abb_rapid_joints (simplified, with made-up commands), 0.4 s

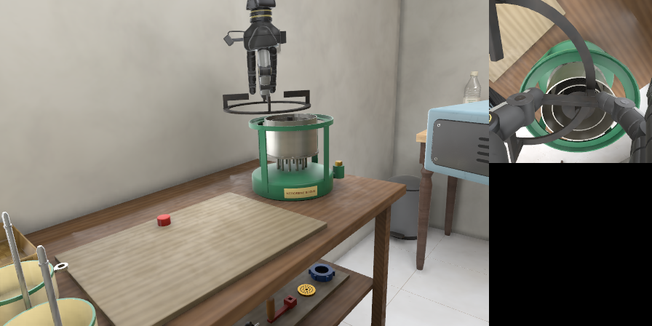R joints -21 33 -14 93 9 56 31, 750 144 299, 0 0 -100, 90 -43 0, 60, tips 0 -44 176, 30 102 174, 0 39 177, -30 102 174. Torso joints 542. Camera -122 626 358, 88 -41 -26, -44 -90 -6
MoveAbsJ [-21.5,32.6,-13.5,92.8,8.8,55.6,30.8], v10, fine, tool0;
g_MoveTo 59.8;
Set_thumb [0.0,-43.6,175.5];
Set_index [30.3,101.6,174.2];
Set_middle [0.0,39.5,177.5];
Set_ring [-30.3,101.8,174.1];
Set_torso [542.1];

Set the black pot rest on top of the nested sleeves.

MoveAbsJ [-13.8,36.9,-13.5,86.4,9.5,58.1,23.2], v300, fine, tool0;
g_MoveTo 44.8;
Set_thumb [0.0,-9.2,165.5];
Set_index [30.3,107.6,169.9];
Set_middle [0.0,-9.6,157.6];
Set_ring [-30.3,107.9,169.8];
